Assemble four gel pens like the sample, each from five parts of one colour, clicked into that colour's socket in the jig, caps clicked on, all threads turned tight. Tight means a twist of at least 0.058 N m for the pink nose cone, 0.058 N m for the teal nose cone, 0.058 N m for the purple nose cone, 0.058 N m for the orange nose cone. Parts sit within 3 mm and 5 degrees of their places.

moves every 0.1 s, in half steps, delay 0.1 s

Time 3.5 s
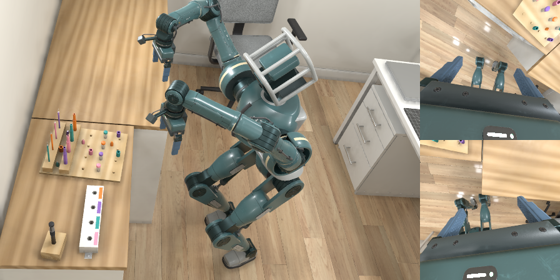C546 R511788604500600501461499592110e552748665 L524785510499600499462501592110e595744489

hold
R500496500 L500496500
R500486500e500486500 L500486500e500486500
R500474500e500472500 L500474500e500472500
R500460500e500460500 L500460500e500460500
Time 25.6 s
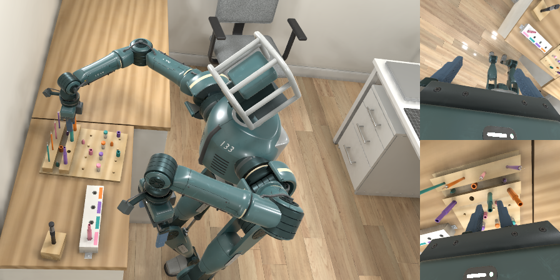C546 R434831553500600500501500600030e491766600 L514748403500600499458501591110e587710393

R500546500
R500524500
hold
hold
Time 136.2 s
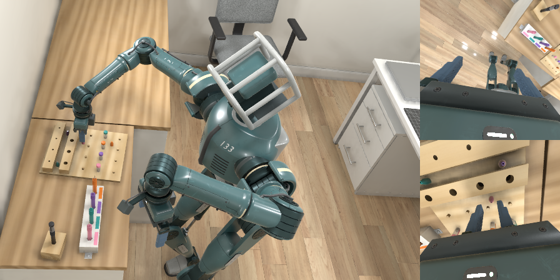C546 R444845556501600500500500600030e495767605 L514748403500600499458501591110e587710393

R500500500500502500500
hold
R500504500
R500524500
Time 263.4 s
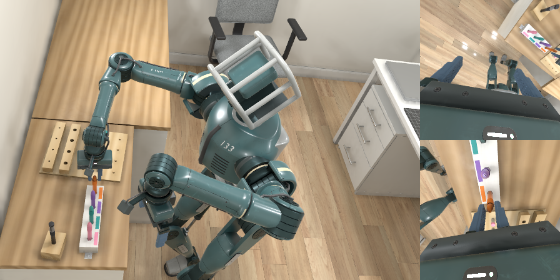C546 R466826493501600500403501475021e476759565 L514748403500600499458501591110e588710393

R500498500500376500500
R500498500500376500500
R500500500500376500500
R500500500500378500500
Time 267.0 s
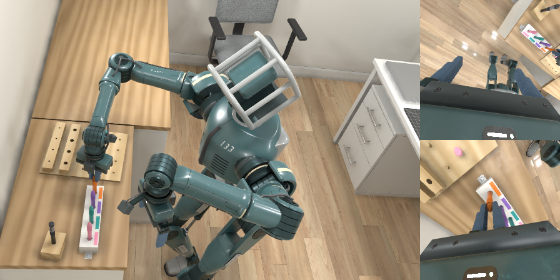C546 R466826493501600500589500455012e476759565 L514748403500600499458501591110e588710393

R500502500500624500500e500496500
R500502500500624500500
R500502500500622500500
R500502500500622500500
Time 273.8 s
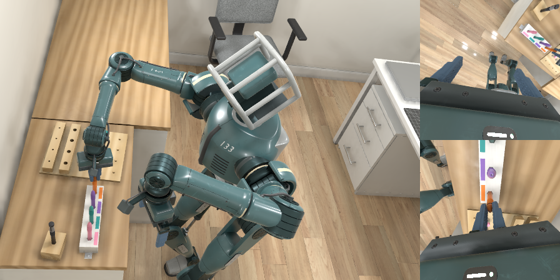C546 R466826493500600499403500476012e476758566 L514747403499600499458501591110e588710393

hold
hold
R500502500501500498510
R500502500501500498509
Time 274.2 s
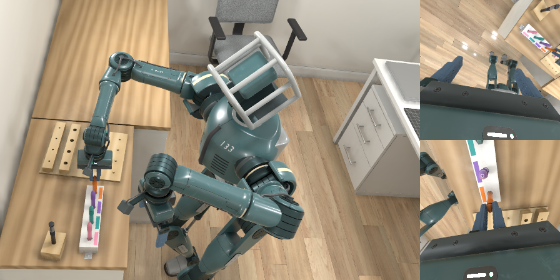C546 R466826493500600499401500489012e476758566 L514748403500600499458501591110e588710393

hold
hold
R500498500499472502500
R500498500499426502500
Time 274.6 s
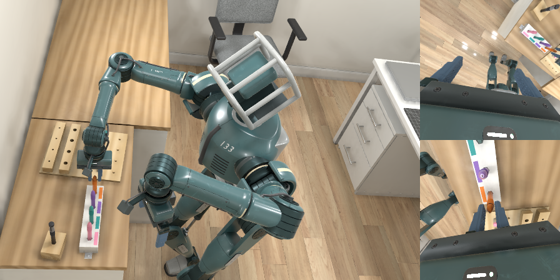C546 R466826493501600500401501489021e476759565 L514748403500600499458501591110e588710393

R500498500500390500500
R500500500500380500500
R500500500500378500500e500498500
R500500500500376500500
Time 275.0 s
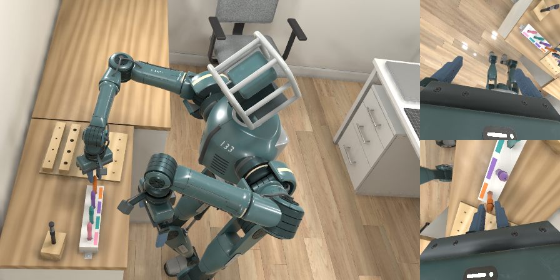C546 R466826493501600500429500429021e476759566 L514748403500600499458501591110e588710393

R498498499500376500500
R500500500500376500500
R500500500500378500500
R500500500500378500500e500498500
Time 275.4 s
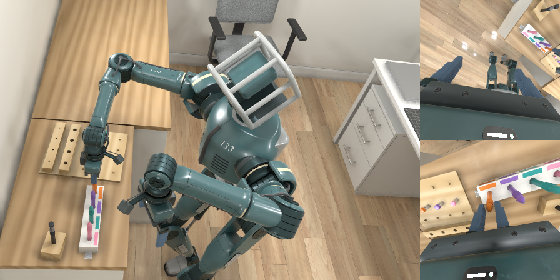C546 R466826493501600500511500401021e476759565 L514748403500600499458501591110e588710393

R500500500498378499500
R500500500498376499500
R500500500500376500500
R500500500499376502500e501494498
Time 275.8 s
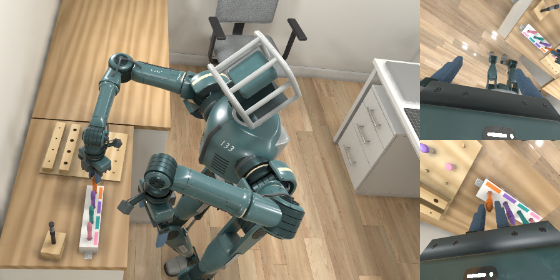C546 R466826493501600500584499445021e476760566 L514748403500600499458501591110e588710393

R500500500500378500500
R500500500500376500500
R500498500500376500500
R500502500500376500500
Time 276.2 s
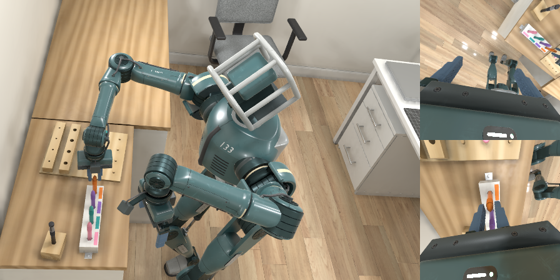C546 R466826492500600500595500531021e476759565 L514748403500600499458501591110e588711394

R500500500500378500500
R500500500501378498500e500496500
R500500500500378500500
R498500499500376500500
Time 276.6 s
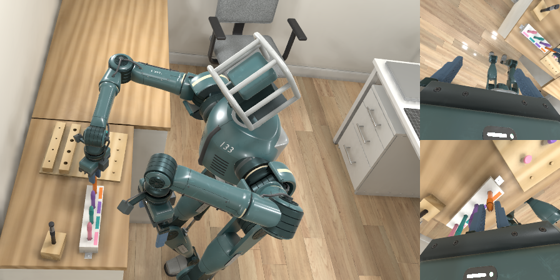C546 R466826493500600500537500593021e476760566 L514748403500600499458501591110e588710393

R500502500500404500479
R500500500500450500500
hold
hold
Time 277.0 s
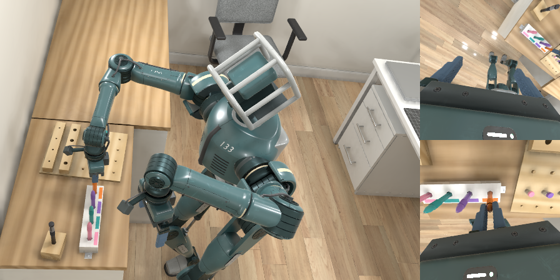C546 R466826493500600500471500596013e476760566 L514748403500600499458501591110e588710393

R500500500500526500500
R500500500500572500500
R500502500500608500500e500496500
R500502500500618500500
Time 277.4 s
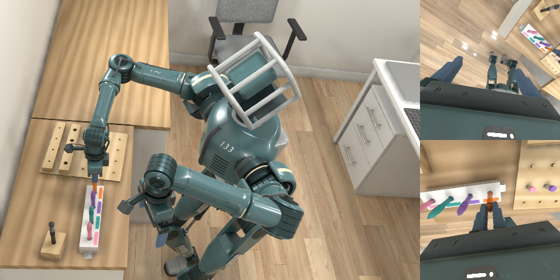C546 R466826493500600500493500600012e476760566 L514748403500600499458501591110e588710393

R500502500500620500500
R500502500500620500500
R500502500500620500500
R500502500500620500500e500496500
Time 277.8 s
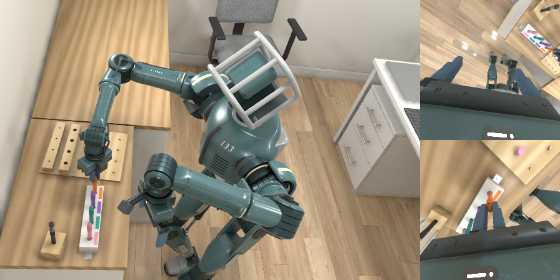C546 R466826493500600500572500570012e476760566 L514748403500600499458501591110e588710393

R500502500500620500500
R500502500500620500500
R500502500500620500500
R500502500500620500500e501494498
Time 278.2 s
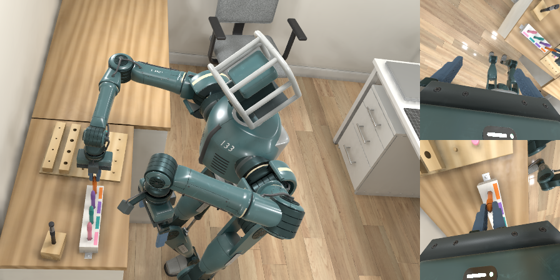C546 R466826493500600500600500491012e476760565 L514748403499600499458501591110e588710393

R500502500500620500500
R500502500500620500500
R500502500500620500500
R500502500500620500500
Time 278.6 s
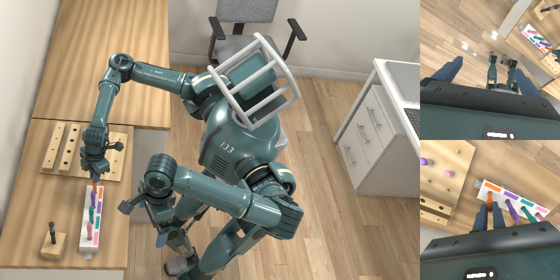C546 R466826493501600500557500418012e476759565 L514748403500600499458501591110e588711394

R500502500500618500500
R500502500500620500500
R500502500500620500500e500494500
R500502500500622500500
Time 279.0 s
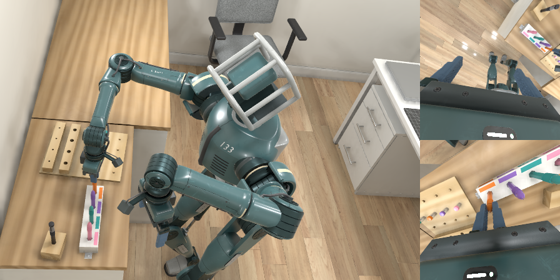C546 R466826493501600500474500403012e476760566 L514748403500600499458501591110e588711394

R500502500500594500500
R500502500500550500500
hold
hold
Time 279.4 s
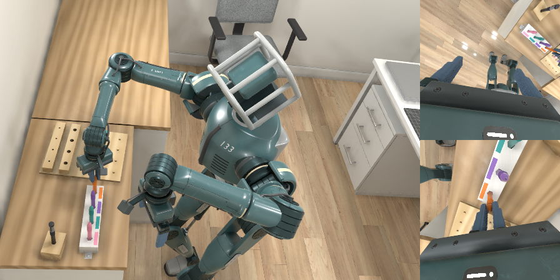C546 R466826493500600500422500438012e476759566 L514748403500600499458501591110e588710393

hold
R500502500500540500500
R500502500500578500500
R500500500500576500500
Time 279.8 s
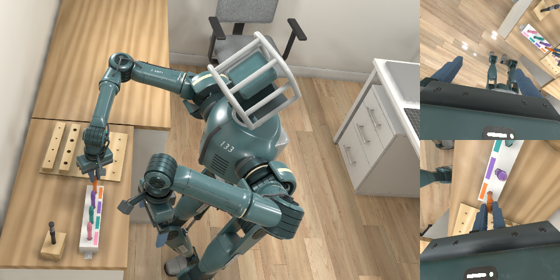C546 R466826493500600500415500447012e476759566 L514748403500600499458501591110e588710393

R500500500500554500500
R500500500500530500500
R500500500500510500500
R500500500500494500500
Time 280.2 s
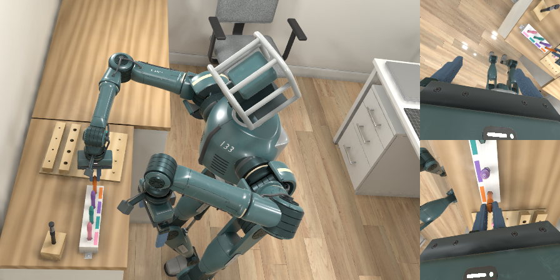C546 R466826493500600500401500485012e476759566 L514748403500600499458501591110e588710393

R500500500500484500500
R500500500500478500500e500496500
R500500500500480500500
R500500500500488500500
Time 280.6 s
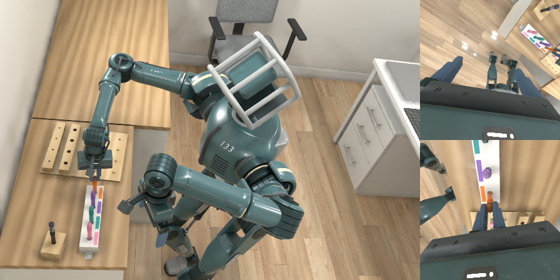C546 R466826493500600500403500477012e476759566 L514748403500600499458501591110e588710393

R500500500500496500518
hold
hold
hold
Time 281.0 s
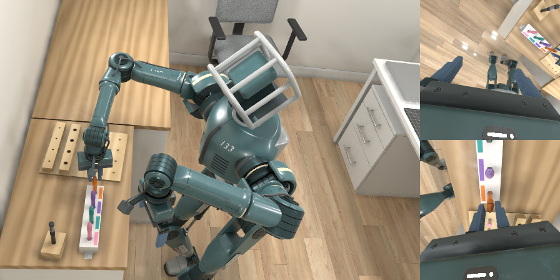C546 R466826493500600500404500472026e476759566 L514748403500600499458501591110e588710393

hold
hold
R500474500
R499448502500494500504
R500442508500464500500
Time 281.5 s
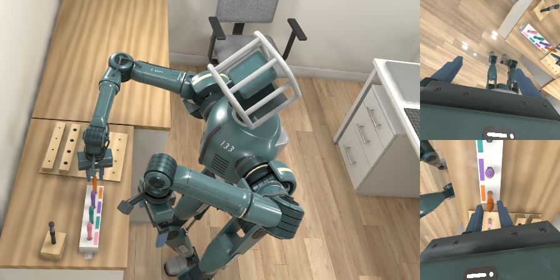C546 R466825493500600500404500472030e476758566 L514748403500600499458501591110e588710393

R500456516500430500500
R498476522500406500500
R497492526500396500500e506494522
R499504527500392500500
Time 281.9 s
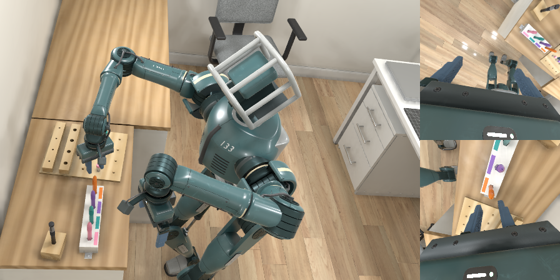C546 R466815496500600499424500435034e477755569 L514748403500600499458501591110e588710393

R499508527500392500500
R499510527500390500500
R499512527500390500500
R499516527500392500500
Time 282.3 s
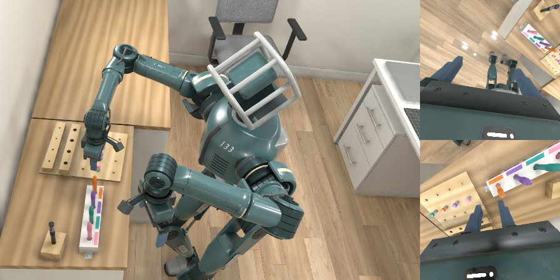C546 R465816501501600499483500401034e479756575 L514748403500600499458501591110e588710393

R499516527500392500500e507504521
R499518527500392500500
R499518525499392502500
R499522527500392500500
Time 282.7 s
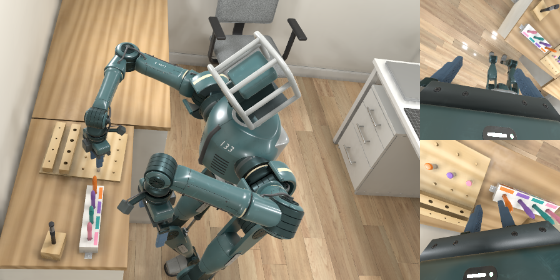C546 R465820507501600500566499425034e480757580 L514748403499600499458501591110e588710393

R499522527500390500500
R499524527500390500500
R499526527500390500500e509502519
R499526527500392500500
